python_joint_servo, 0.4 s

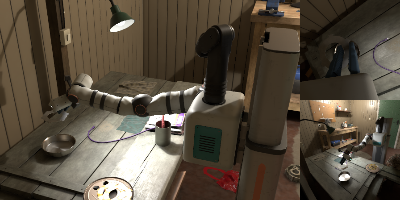R joints 70 -8 31 -21 -63 -152, 721 -189 183, 64 -20 -74, -31 -95 -1, 20. Torso joints 443. Camera -59 866 851, 30 -84 -45, -94 -34 0
arm.servo_j([1.223, -0.148, 0.539, -0.372, -1.101, -2.650])
arm.gripper.move(0.020)
torso.move(0.443)

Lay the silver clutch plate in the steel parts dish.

arm.servo_j([1.233, -0.149, 0.541, -0.368, -1.114, -2.654])
arm.gripper.move(0.000)
torso.move(0.398)
